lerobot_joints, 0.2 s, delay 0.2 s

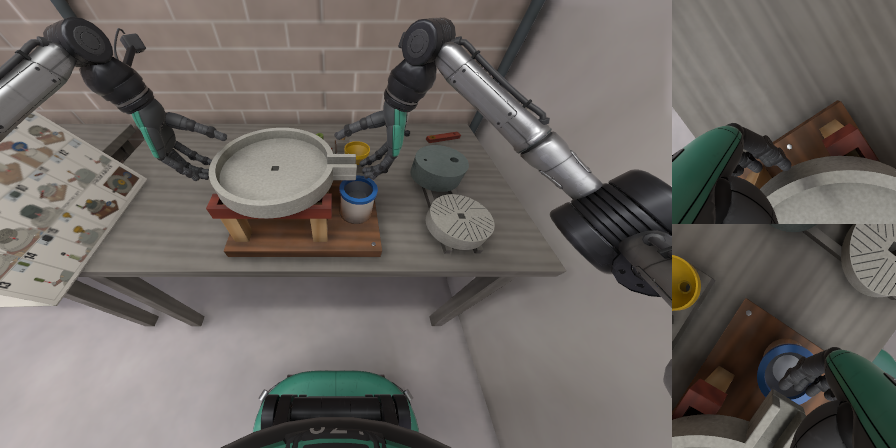R joints 79 27 -54 84 74 -98 142, 587 -43 218, 10 78 -61, 0 -62 -79, 83, tips 15 -5 125, 21 89 127, 4 98 125, -13 99 122, -27 97 106. L joints 79 55 -54 82 87 -95 117, 585 270 216, 10 -79 -61, 0 -61 79, 80, tips 15 5 125, 21 -82 128, 4 -98 125, -13 -99 122, -27 -98 106. Torso joints 195. Base. Head 0 42. Camera 162 0 514, 61 0 -80, 0 -100 0
{"right_j1.pos": 79.1, "right_j2.pos": 27.3, "right_j3.pos": -53.8, "right_j4.pos": 84.4, "right_j5.pos": 73.7, "right_j6.pos": -98.4, "right_j7.pos": 142.1, "right_grip.pos": 86, "right_thumb_x.pos": 14.8, "right_thumb_y.pos": -4.6, "right_thumb_z.pos": 124.5, "right_index_x.pos": 20.9, "right_index_y.pos": 88.5, "right_index_z.pos": 126.8, "right_middle_x.pos": 4.0, "right_middle_y.pos": 97.8, "right_middle_z.pos": 125.2, "right_ring_x.pos": -12.5, "right_ring_y.pos": 98.6, "right_ring_z.pos": 121.6, "right_little_x.pos": -27.4, "right_little_y.pos": 97.3, "right_little_z.pos": 105.9, "left_j1.pos": 79.3, "left_j2.pos": 55.0, "left_j3.pos": -54.4, "left_j4.pos": 82.1, "left_j5.pos": 87.4, "left_j6.pos": -95.5, "left_j7.pos": 117.3, "left_grip.pos": 83, "left_thumb_x.pos": 14.9, "left_thumb_y.pos": 4.7, "left_thumb_z.pos": 124.7, "left_index_x.pos": 20.8, "left_index_y.pos": -82.5, "left_index_z.pos": 127.5, "left_middle_x.pos": 3.9, "left_middle_y.pos": -98.2, "left_middle_z.pos": 124.7, "left_ring_x.pos": -12.7, "left_ring_y.pos": -98.8, "left_ring_z.pos": 122.0, "left_little_x.pos": -27.3, "left_little_y.pos": -97.8, "left_little_z.pos": 105.7, "t1.pos": 195.4, "forward.pos": 0.0, "left.pos": 0.0, "turn_left.pos": 0.0, "pan.pos": 0.0, "tilt.pos": 42.1}

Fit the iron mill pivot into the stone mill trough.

{"right_j1.pos": 84.7, "right_j2.pos": 26.4, "right_j3.pos": -53.1, "right_j4.pos": 82.9, "right_j5.pos": 77.0, "right_j6.pos": -102.5, "right_j7.pos": 143.3, "right_grip.pos": 91, "right_thumb_x.pos": 15.1, "right_thumb_y.pos": -4.2, "right_thumb_z.pos": 124.6, "right_index_x.pos": 21.1, "right_index_y.pos": 97.3, "right_index_z.pos": 125.6, "right_middle_x.pos": 4.0, "right_middle_y.pos": 98.0, "right_middle_z.pos": 125.2, "right_ring_x.pos": -12.5, "right_ring_y.pos": 98.6, "right_ring_z.pos": 121.6, "right_little_x.pos": -27.7, "right_little_y.pos": 99.4, "right_little_z.pos": 104.9, "left_j1.pos": 84.3, "left_j2.pos": 53.6, "left_j3.pos": -52.8, "left_j4.pos": 80.6, "left_j5.pos": 88.1, "left_j6.pos": -101.4, "left_j7.pos": 118.4, "left_grip.pos": 91, "left_thumb_x.pos": 14.8, "left_thumb_y.pos": 4.9, "left_thumb_z.pos": 125.0, "left_index_x.pos": 20.8, "left_index_y.pos": -97.5, "left_index_z.pos": 125.5, "left_middle_x.pos": 3.4, "left_middle_y.pos": -97.6, "left_middle_z.pos": 124.8, "left_ring_x.pos": -12.7, "left_ring_y.pos": -99.0, "left_ring_z.pos": 121.9, "left_little_x.pos": -27.6, "left_little_y.pos": -99.0, "left_little_z.pos": 105.0, "t1.pos": 194.6, "forward.pos": 0.1, "left.pos": 0.1, "turn_left.pos": 0.0, "pan.pos": 0.1, "tilt.pos": 42.1}
